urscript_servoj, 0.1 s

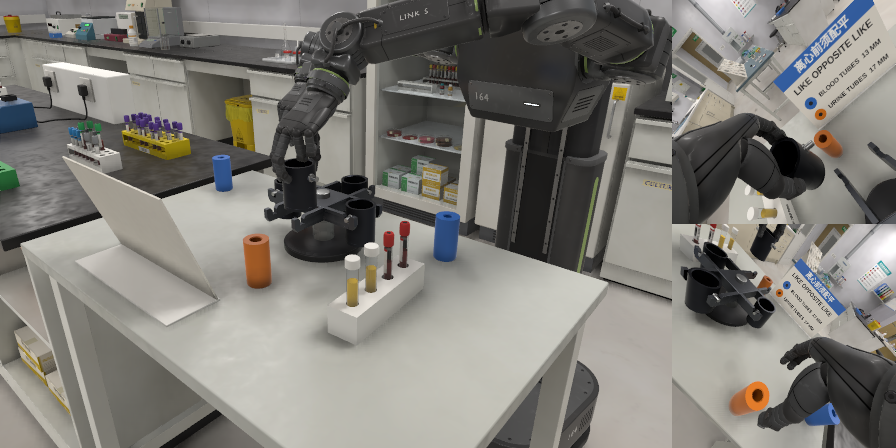R joints 114 96 -116 132 71 -56 26, 414 -334 939, 0 0 -100, 97 26 0, 66, tips 13 0 105, 20 78 106, 5 79 105, -8 34 56, -18 33 50. L joints 109 3 -116 66 82 -62 75, 650 -25 990, 0 0 -100, -99 -11 0, 46, tips 13 -10 104, 20 -68 106, 5 -69 105, -9 -36 47, -18 -35 43. Torso joints 673. Base. Camera 1102 586 1241, -59 -69 -41, -75 66 -1
servoj([1.9933, 1.6814, -2.0278, 2.3039, 1.2397, -0.9760, 0.4579]) # right
rq_move(47) # right
set_thumb([0.013, 0.000, 0.105]) # right
set_index([0.020, 0.078, 0.106]) # right
set_middle([0.005, 0.079, 0.105]) # right
set_ring([-0.008, 0.034, 0.056]) # right
set_little([-0.018, 0.033, 0.050]) # right
servoj([1.9092, 0.0477, -2.0307, 1.1500, 1.4307, -1.0841, 1.3108]) # left
rq_move(108) # left
set_thumb([0.013, -0.010, 0.104]) # left
set_index([0.020, -0.068, 0.106]) # left
set_middle([0.005, -0.069, 0.105]) # left
set_ring([-0.009, -0.036, 0.047]) # left
set_little([-0.018, -0.035, 0.043]) # left
set_torso([0.673])
set_base([0.000, 0.000, 0.0000])

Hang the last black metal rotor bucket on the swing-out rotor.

servoj([1.9924, 1.6823, -2.0284, 2.3076, 1.2341, -0.9777, 0.4624]) # right
rq_move(46) # right
set_middle([0.006, 0.079, 0.105]) # right
servoj([1.8385, -0.0862, -1.9554, 1.0552, 1.3691, -1.1559, 1.3709]) # left
rq_move(155) # left
set_thumb([0.013, -0.021, 0.103]) # left
set_index([0.020, -0.063, 0.105]) # left
set_middle([0.005, -0.063, 0.104]) # left
set_base([0.000, 0.000, -0.0005])
